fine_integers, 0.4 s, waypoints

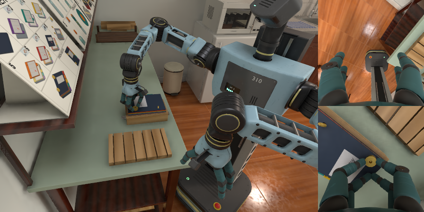R 417 -353 886, 0 0 -100, 99 16 0, 19, tips 18 -18 130, 19 17 131, -19 6 126, -19 -6 127. L 500 114 982, 0 0 -100, 0 -100 0, 112, tips 19 66 131, 19 -66 131, -19 -66 131, -19 66 131. Base. Camera 816 231 1449, -55 -56 -62, -74 67 6
41742,-35296,88628,-20396,-23887,18,1855,1837,-1772,13017,1857,1703,13075,-1857,637,12643,-1857,-592,12658,50031,11364,98185,-31395,6,34,11170,1857,6612,13103,1857,-6613,13101,-1857,-6613,13101,-1857,6615,13100,0,0,0

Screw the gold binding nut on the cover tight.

40108,-34685,88677,-29175,-11718,-33,396,1844,-645,12591,1857,-100,12329,-1857,72,12457,-1857,-98,12464,50031,11372,98186,-31408,6,39,11170,1857,6612,13103,1857,-6613,13101,-1857,-6613,13101,-1857,6616,13100,10,0,4
